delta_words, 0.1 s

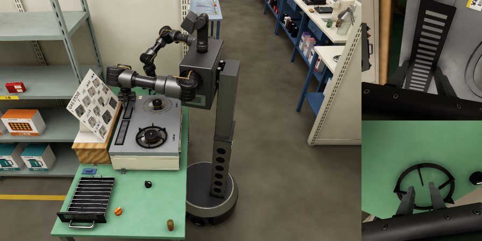R -256 1190 1789, 8 99 13, -84 0 54, 30. L -389 1085 1408, 0 100 -1, 100 0 -3, 53. Base. Camera 2120, -2 65 76, 100 4 0

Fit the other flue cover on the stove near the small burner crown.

R right 0 L right 0 tipaway 0 open 15 B500500500
